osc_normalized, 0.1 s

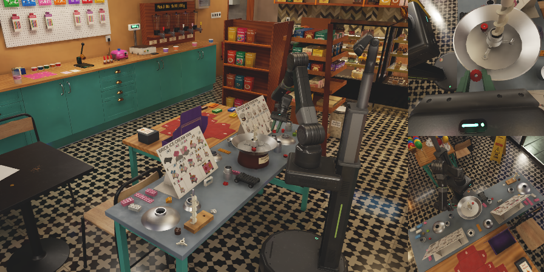R 279 -304 206, 20 57 -80, 94 -33 0, 26. Base. Camera 130 1826 1093, 26 -87 -41, -96 -29 0

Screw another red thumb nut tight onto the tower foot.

[0.099, 0.099, -0.045, 0.000, -0.002, -0.067, 1.00, 0.000, 0.000, 0.000]
